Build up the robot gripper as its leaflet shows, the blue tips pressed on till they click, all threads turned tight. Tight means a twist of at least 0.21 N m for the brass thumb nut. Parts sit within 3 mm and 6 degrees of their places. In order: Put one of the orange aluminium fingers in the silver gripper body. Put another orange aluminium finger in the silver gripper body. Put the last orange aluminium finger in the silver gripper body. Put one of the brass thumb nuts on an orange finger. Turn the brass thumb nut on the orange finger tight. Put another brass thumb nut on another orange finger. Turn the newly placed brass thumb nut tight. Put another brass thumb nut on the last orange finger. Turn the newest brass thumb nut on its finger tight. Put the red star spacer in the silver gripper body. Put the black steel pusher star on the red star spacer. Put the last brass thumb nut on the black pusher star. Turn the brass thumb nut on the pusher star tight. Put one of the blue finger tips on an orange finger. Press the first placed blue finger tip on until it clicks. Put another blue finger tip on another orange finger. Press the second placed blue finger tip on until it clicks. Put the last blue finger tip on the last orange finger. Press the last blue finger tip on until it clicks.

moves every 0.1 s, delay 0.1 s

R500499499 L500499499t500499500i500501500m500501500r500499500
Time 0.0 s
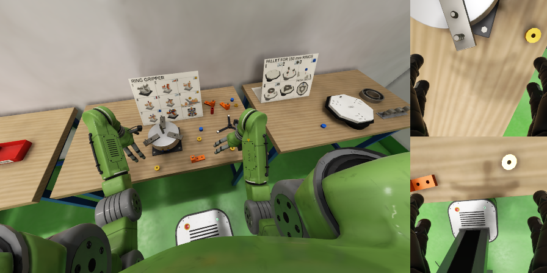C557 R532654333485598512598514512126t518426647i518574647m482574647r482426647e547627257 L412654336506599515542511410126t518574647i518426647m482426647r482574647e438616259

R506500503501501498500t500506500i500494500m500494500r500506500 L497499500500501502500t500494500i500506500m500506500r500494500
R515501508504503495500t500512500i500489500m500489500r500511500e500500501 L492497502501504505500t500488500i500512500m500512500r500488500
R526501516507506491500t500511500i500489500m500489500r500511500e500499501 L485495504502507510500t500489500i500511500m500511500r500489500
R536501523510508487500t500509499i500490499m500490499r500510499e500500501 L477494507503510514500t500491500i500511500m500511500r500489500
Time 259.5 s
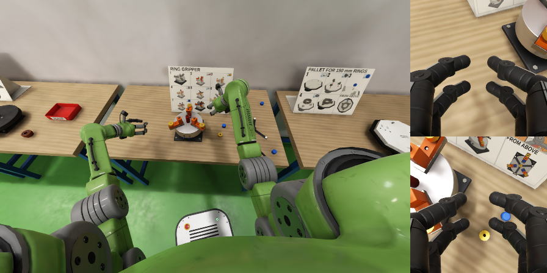C557 R517639387476586545589501545025t518479646i518521646m482521646r482480646e542609285 L413651367532564570591500458019t518518647i518482647m482482647r482518646e434603258

R546499500490515495500
R546499500489516496500
R546498500489516497500
R546499500489515497500
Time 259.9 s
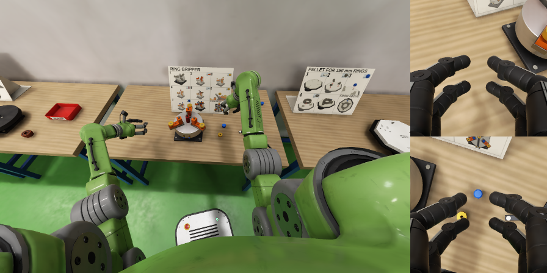C557 R535639387489593536596501527026t518479646i518521646m482521646r482479647e545604291 L413651367532564570591500458019t518518647i518482647m482482647r482518646e434603258

R546502500489515498500
R546506501489515499500
R544514500490515499500
R542524500491514499500
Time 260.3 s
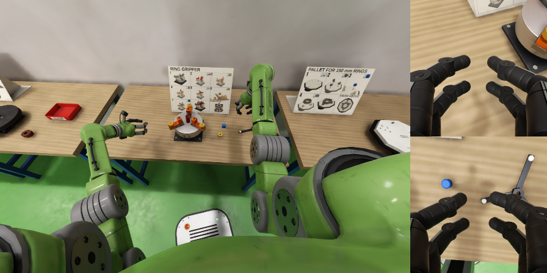C557 R555641387498598521600501504026t518479646i518521646m482521646r482479647e551597299 L413651367532564570591500458019t518518647i518482647m482482647r482518646e434603258

R539533500491513500500
R537538500492512500500
R534540500493510500500
R529539499494509500500
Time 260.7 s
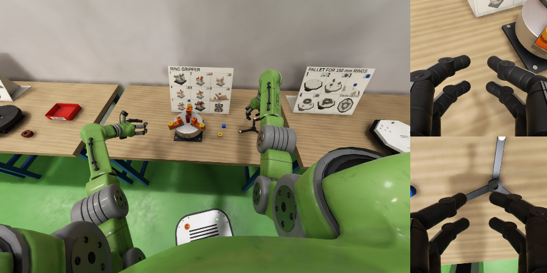C557 R574657388501600505598500482026t518479646i518521646m482521646r482479647e557596307 L413651367532564570591500458019t518518647i518482647m482482647r482518646e434603258

R521534499496507500500
R510526499499504500500
R503517499
Re499516500 Le501506500
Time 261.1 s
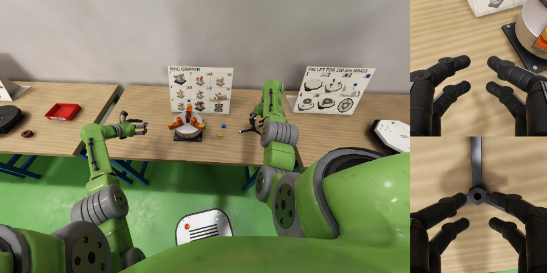C557 R582670387500600499596500474026t518479646i518521646m482521646r482479647e562598313 L413651367532564570591500458019t518518647i518482647m482482647r482518646e433603257

hold
hold
hold
R499512500
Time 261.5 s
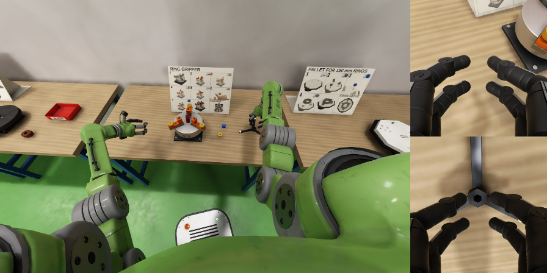C557 R582671387500600500597500474026t518479646i518521646m482521646r482479647e562602313 L413651367532564570591500458019t518518647i518482647m482482647r482518646e434604258

R498525500t500502500i500498500m500498500r500503500
R498526499501499500500t500504500i500496500m500496500r500505500
R499520499501499500500t500504500i500496500
R500511498t500504500i500496500m500496500r500505500
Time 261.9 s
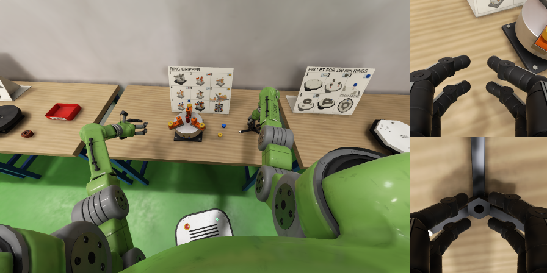C557 R581679388500600500597500474022t518481646i518519646m482519646r482482647e562605313 L413651367532564570591500458019t518518647i518482647m482482647r482518646e433604258

Rt500504500i500496500m500496500r500505500
R500501498t500504500i500496500m500496500r500504500
Rt500504500i500496500m500496500r500504500
Rt500504500i500496500m500496500r500504500
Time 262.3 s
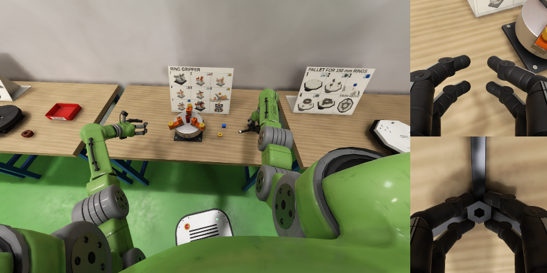C557 R581682388500600500597500475011t518487646i518514646m482514646r482487646e563606314 L413651367532564570591500458019t518518647i518482647m482482647r482518646e434604258

Ri500496500m500496500r500500501
Rt500504498i500493497m500493497r500507497
Rt500513493i500480489m500479489r500521489
Rt500520488i500471482m500470482r500531481
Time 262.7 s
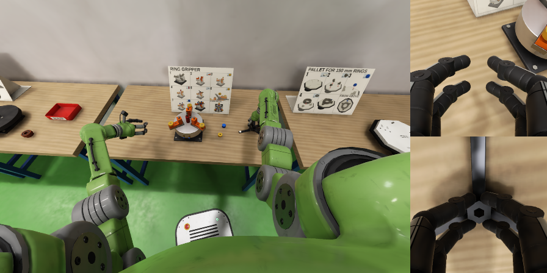C557 R581682388500600500597500475003t518491646i518510646m482511646r482490646e563606314 L413651367532564570591500458019t518518647i518482647m482482647r482518646e434604258

R500498499t500518490i500474484m500474485r500527484
R499489499t500511495i500481491m500482491r500520490
R499480499t499511495i500481490m500481490r500521489
R500476499t499512493i500478488m500479488r500523487
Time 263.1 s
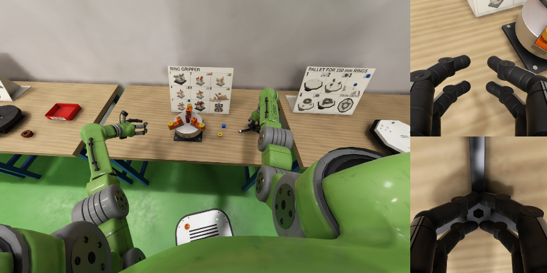C557 R581681387500600500597500475000t520494644i518508644m482508644r482492645e562605313 L413651367532564570591500458019t518518647i518482647m482482647r482518646e433604257

R500479498t499514492i500476486m500477486r500526485
R500487499t499515491i500474484m500475485r500527484
Ri500475485
R499498499t498514492m500476486
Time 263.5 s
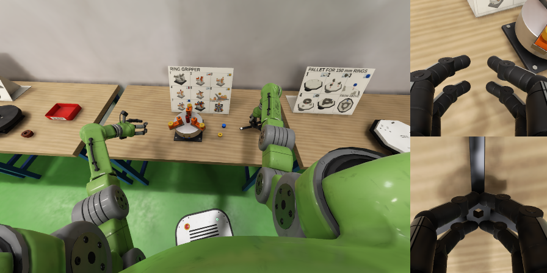C557 R581674388500600500597500475000t520495643i518507644m482507644r482492645e562603313 L413651367532564570591500458019t518518647i518482647m482482647r482518646e434604258

hold
R498496498r500526485
R490487498500497500500
R481476498500493500500
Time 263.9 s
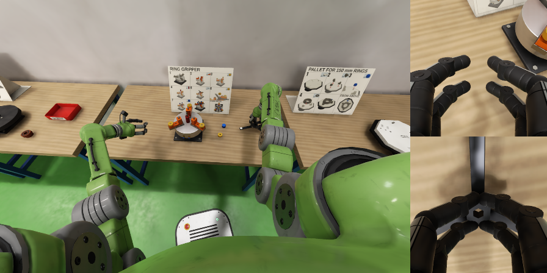C557 R581673387500600500597500475000t520495643i518507644m482507644r482492645e562603312 L413651367532564570591500458019t518518647i518482647m482482647r482518646e433604257

R472466498500491500500
R465461498500489500500t499513493i500476486m500477487e485488497
R462460498500487500500e483488499 Le500502501
R460464498499486500500
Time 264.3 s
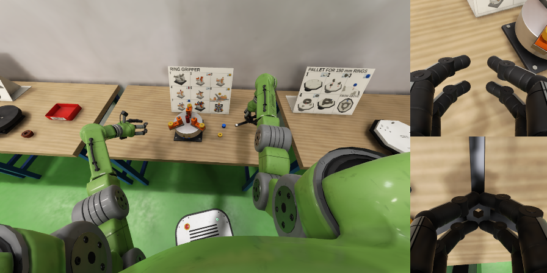C557 R568659387500600501599500490000t520495643i518507644m482507644r482492645e557600310 L413652367532564570591500458019t518518647i518482647m482482647r482518646e433604257

R455473498499485500500
R450482498499483501500
R447491498499482501500t498512493i500477487m500478487r500525486
R446495498500482500500
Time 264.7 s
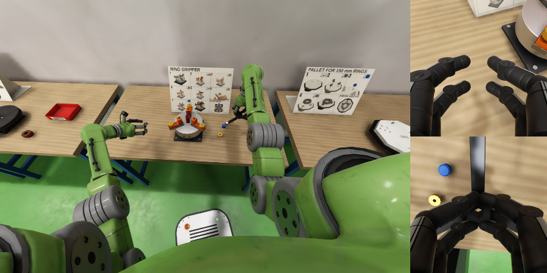C557 R551650387500600500600500510000t520495643i518507644m482507644r482492645e549595309 L413652367532564570591500458019t518518647i518482647m482482647r482518646e434605257

R446497497500482500500r500524486e477502503 Le499499502
R446497497500482501500
R447495498500482501500
R447492498500482501500
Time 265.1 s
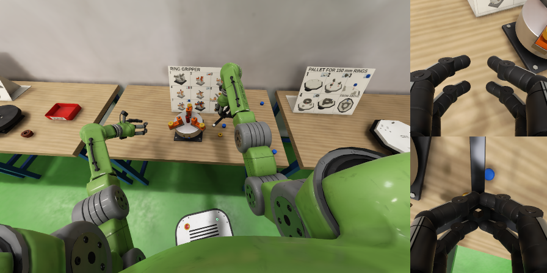C557 R528648386500600500593500536000t520495643i518507644m482507644r482492645e539595310 L413651367532564570591500458019t518518647i518482647m482482647r482518646e434604257

R448486498500483501500
R449482498500483500500
R451480498500483500500
R451480498500483501500
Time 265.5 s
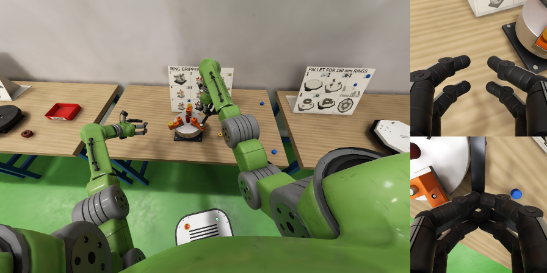C557 R505644386500600500580500559000t520495643i518507644m482507644r482492645e528590312 L413651367532564570591500458019t518518647i518482647m482482647r482518646e434604257

R451479498501483501500
R452480497501484500500
R457484497501486500500
R465491498500488501500
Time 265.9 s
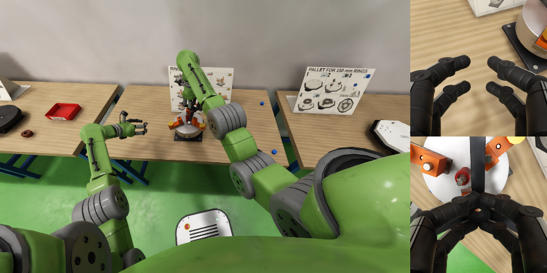C557 R481635385501600500561499579000t520495643i518507644m482507644r482492645e517581315 L413651367532564570591500458019t518518647i518482647m482482647r482518646e434604257

R480503498500492501500
R494512499
R502510499
R503502499
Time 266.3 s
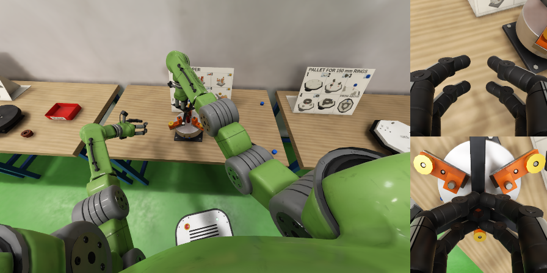C557 R474638385500600500553500585000t520495643i518507644m482507644r482492645e511579317 L413651367532564570591500458019t518518647i518482647m482482647r482518646e434604257

hold
Re500513501
hold
Re500508501
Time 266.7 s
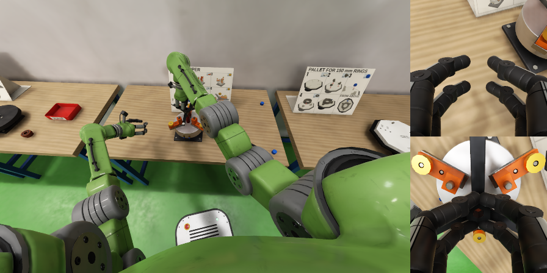C557 R474638385500600500553500585000t520495643i518507644m482507644r482492645e511581317 L413651366532564570591500458019t518518647i518482647m482482647r482518646e434604257

hold
hold
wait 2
R502498498
R503498498
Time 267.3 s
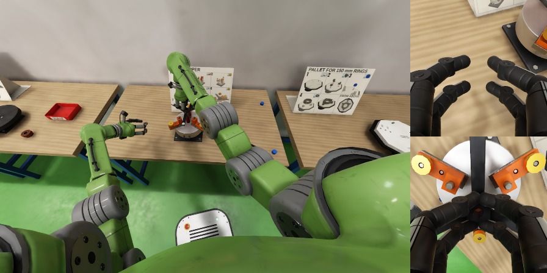C557 R474638385500600500553500585000t520495643i518507644m482507644r482492645e511583317 L413651366532564570591500458019t518518647i518482647m482482647r482518646e434604257

hold
hold
hold
R502503498
R502508498501499501500
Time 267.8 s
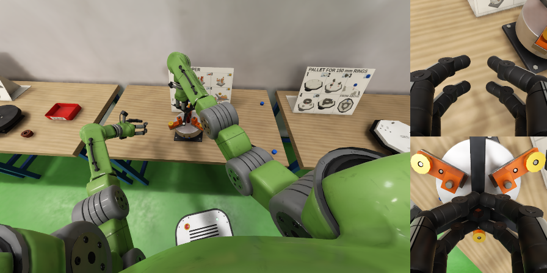C557 R474638385500600500553500585000t520495643i518507644m482507644r482492645e511583317 L413651366532564570591500458019t518518647i518482647m482482647r482518646e434604257

R502511498
R501510499
R501506498
R501501498
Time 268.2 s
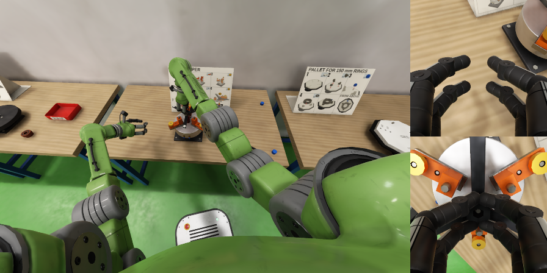C557 R474643385499600501553500585000t520495643i518507644m482507644r482492645e512586316 L413651367532564570591500458019t518518647i518482647m482482647r482518646e434604257

hold
hold
R501498499
hold
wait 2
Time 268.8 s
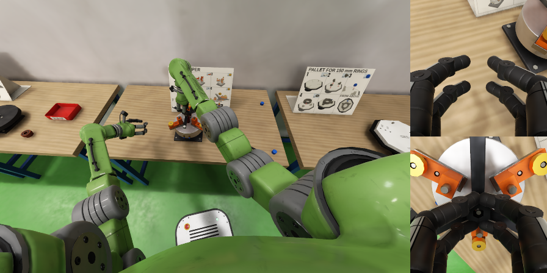C557 R474643385499600501553500585000t520495643i518507644m482507644r482492645e512586316 L413651366532564570591500458019t518518647i518482647m482482647r482518646e434604257

hold
R502499499501500501500
R502501499
R502503498
hold
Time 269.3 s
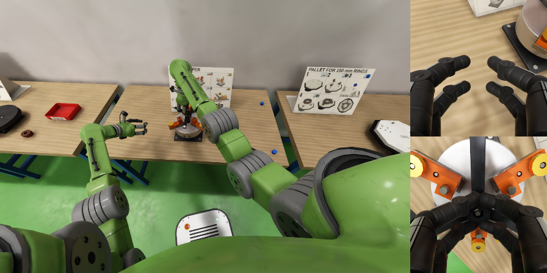C557 R474644385498600502553499585000t520495643i518507644m482507644r482492645e512587316 L413651367532564570591500458019t518518647i518482647m482482647r482518646e434604257

hold
hold
R501501499500498500500
R501504499500496500500
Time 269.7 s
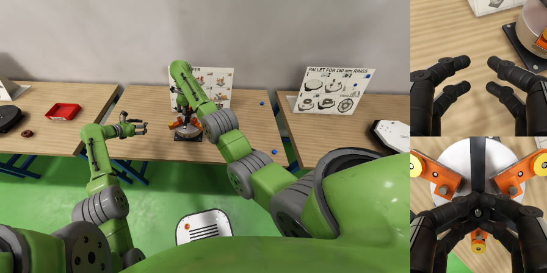C557 R474645385498600502552499585000t520495643i518507644m482507644r482492645e512588316 L413651367532564570591500458019t518518647i518482647m482482647r482518646e434604257

R501505499500496500500
R500504499500496500500
R500502499
hold
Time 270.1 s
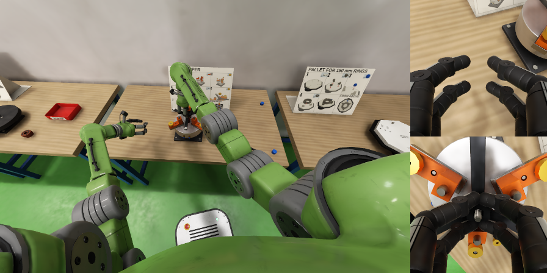C557 R474647385499600501547500588000t520495643i518507644m482507644r482492645e512589317 L413651367532564570591500458019t518518647i518482647m482482647r482518646e434604257

hold
R501500499t499510494i500480489m500481489r500522488
Rt499500499i500492496m500493496r500509495
Rt499489502i500507501m500507501r500494500
Rt499486503i500513502m500513503r500489502
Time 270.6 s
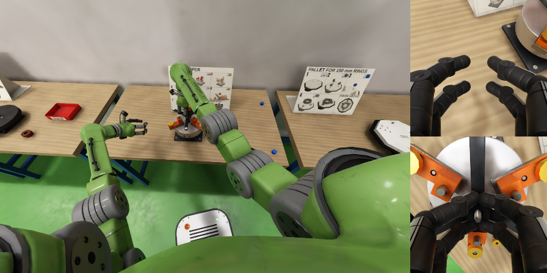C557 R474647385499600501547500588000t520494643i518507644m482507644r482492645e512589317 L413651367532564570591500458019t518518647i518482647m482482647r482518646e434604258

Rt499486503i500514503m500514503r500488503
Rt499492502i500510502m500512503r500489503
Rt499498501i500503501m500509502r500491502
hold
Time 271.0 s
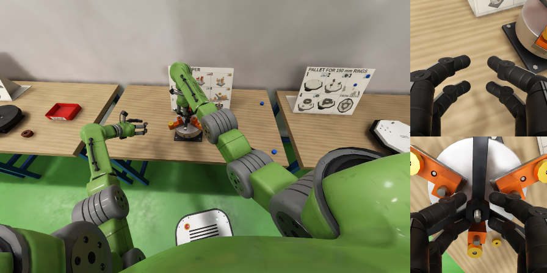C557 R474647386499600502547499588026t519478647i518521647m482521647r482481646e512589317 L413651367532564570591500458019t518518647i518482647m482482647r482518646e434604258

Rt500502500i500499500
hold
Rm500502500
Rm500501500
Rr500498500
Rm500500501
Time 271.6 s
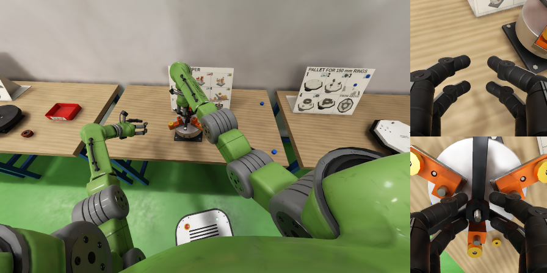C557 R474647386499600501547499588024t518480647i518521647m482523647r482478647e512589317 L413651367532564570591500458019t518518647i518482647m482482647r482518646e434604258

Rm500499500r500499500
R504497497500500501500e502506499 Le499499502
R509488496501499503500m500498500r500500501
R518482495504499507500t500494500i500505500m500504500r500496501
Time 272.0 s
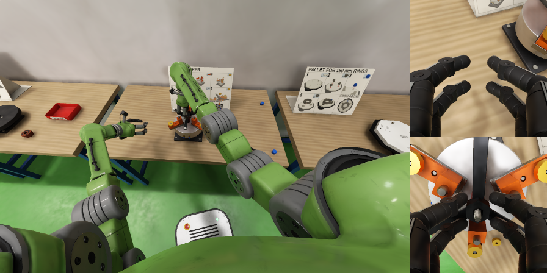C557 R474646385498600501547500588024t518480647i518521647m482523647r482477647e512590316 L413651367532564570591500458019t518518647i518482647m482482647r482518646e434603258

R530483492506499512500t500489500i500510500m500509500r500492500
R539489490507498515500
R541494490507498516500
R540498490507498516500
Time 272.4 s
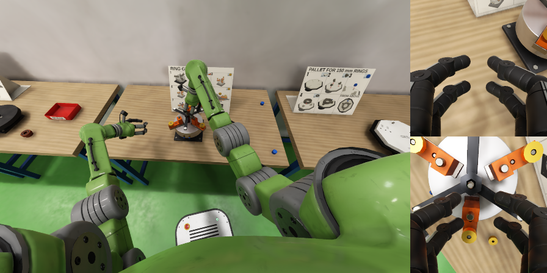C557 R485639383483598510545499589041t518471647i518528647m482529647r482471647e525599308 L413651367533564570591500458019t518518647i518482647m482482647r482518646e434603257

R540500491507498516500
R539501491507498516500
R539502491507498516500
R538507491507498516500
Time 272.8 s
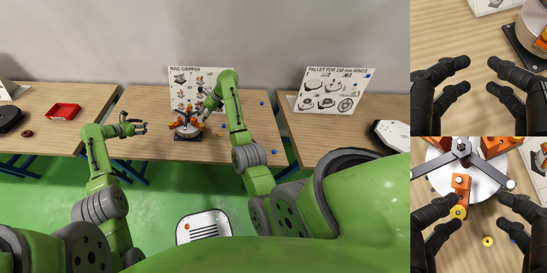C557 R499639380462591519543499590045t518469647i518530647m482531647r482469647e539610296 L413651367532564570591500458019t518518647i518482647m482482647r482518646e434603258

R536517491506498515500
R532530492505498514500
R525541494504499511500
R520546495504499509500
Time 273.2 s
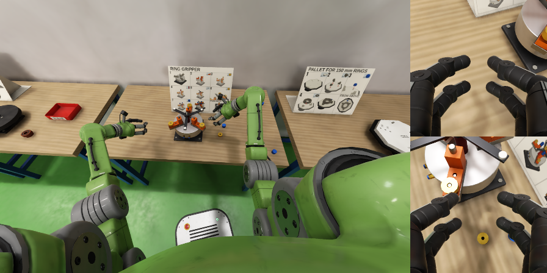C557 R515646377440576526540500592045t518469647i518530647m482531647r482469647e549620286 L413651367532564570591500458019t518518647i518482647m482482647r482518646e433603258

R517545496504499507500
R512537496503500505500
R506528497501500502500
R502517498
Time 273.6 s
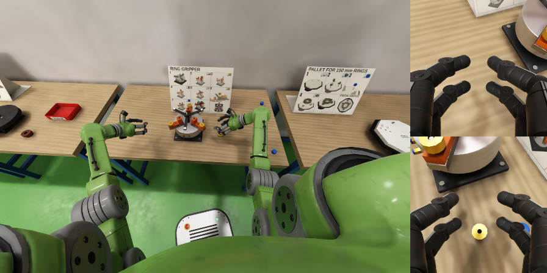C557 R522664375432567529539500592045t518469647i518530647m482531647r482469647e552627281 L413651367532564570591500458019t518518647i518482647m482482647r482518646e434603258

R501507499
hold
hold
hold
hold
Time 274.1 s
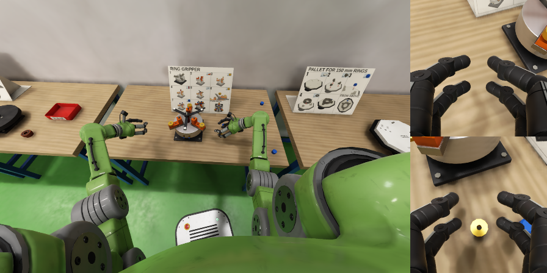C557 R523669375431567529539500592045t518469647i518530647m482531647r482469647e552629281 L413651367532564570591500458019t518518647i518482647m482482647r482518646e434603258

R499499499
R499500500
R499500500
hold
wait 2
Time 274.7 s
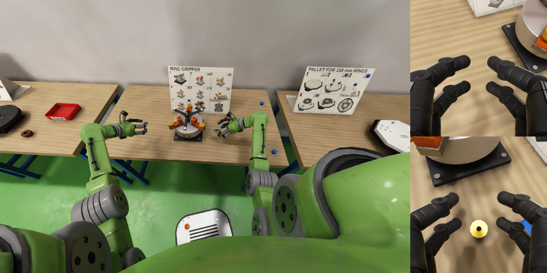C557 R522669376432567529539500592045t518469647i518530647m482531647r482469647e552629281 L413651367532564570591500458019t518518647i518482647m482482647r482518646e434603258

R501511498e500497500 Le500495501
R501523498t500504500i500496500m500497500r500503500e500500500
R501525498t500509500i500491500m500491500r500509500
R501521498t500504499i500497499m500497499r500503499
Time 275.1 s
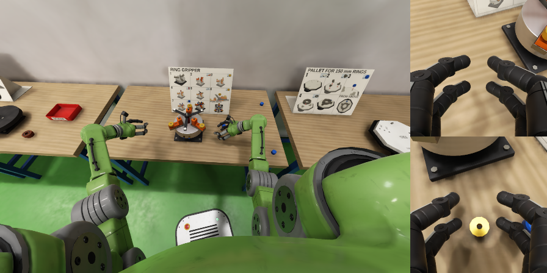C557 R522675375431567529539500592043t518470647i518530647m482531647r482469647e552629281 L413652367532564570591500458019t518518647i518482647m482482647r482518646e434603258

R501510499t500510497i500486496m500485496r500515496
Rt500503500i500497500m500497500r500503500
R500499499t500503501i500497501m500497501r500503501
Rt500501500i500499500m500497500r500503500
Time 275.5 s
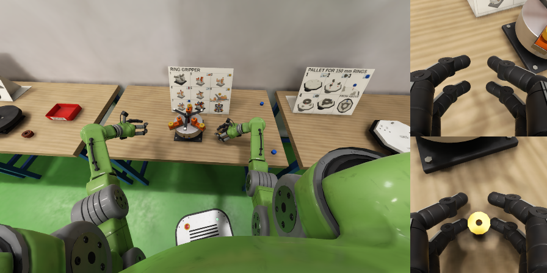C557 R523680375431567529539500592023t518480646i518520646m482522646r482478646e552631281 L413652367532564570591500458019t518518647i518482647m482482647r482518646e433603258

Rt500513495i500480492m500479492r500521492
R500500499500500501500t500523488i500467482m500465482r500534482
Rt500519490i500472484
Rt500507497i500490495m500472487r500528487
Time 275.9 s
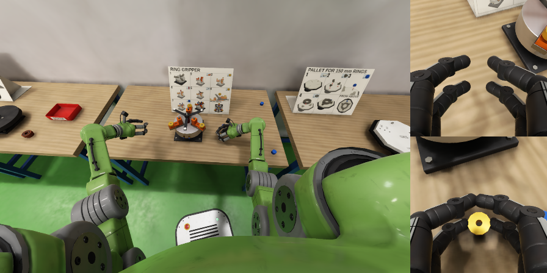C557 R523680375431567529539500592000t518492641i518504639m482520646r482481645e552631281 L413652367532564570591500458019t518518647i518482647m482482647r482518646e434603258

Rt500488505i500517508m500499501r500501501
R501497499r500501502
R500489499t500490504m500498501
R500481499
R500479499t500500501i500502501m500496500r500504500
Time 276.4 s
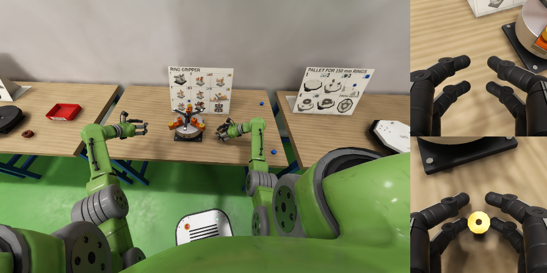C557 R523679375431566529539500592020t518481646i518517646m482521647r482479648e552630281 L413652367532564570591500458019t518518647i518482647m482482647r482518646e433603258

R500482499m500495499r500504499
R500489499i500499500m500495499r500505498
Ri500499500m500495499
Rm500494499r500506498
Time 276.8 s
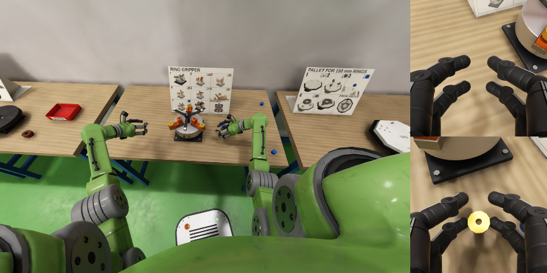C557 R523672375431566529539500592022t518481647i518519647m482521648r482479648e552629281 L413652367532564570591500458019t518518647i518482647m482482647r482518646e434603258

Rm500494498
R500496499m500493498r500506498
R500484499r500507498
R500469499m500493498
